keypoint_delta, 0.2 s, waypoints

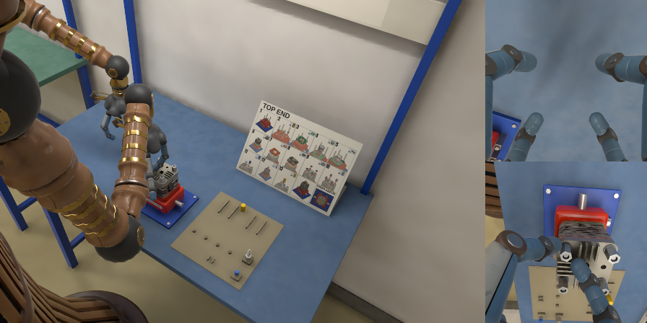R -238 920 891, 0 100 0, 96 0 29, 23, tips 0 -22 179, 146 0 158, 0 21 178, -145 0 158. L -373 992 1160, 0 100 0, -63 0 78, 101, tips 0 60 179, 61 0 179, 0 -60 179, -60 0 179. Base. Camera 1108, 6 69 72, 100 -9 0

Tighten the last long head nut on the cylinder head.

R499501500505500501496500498t500502500i501500500m500498500r499500499 L500500500503500497497500504t500500500i501500500m500500500r500500500 B500500500
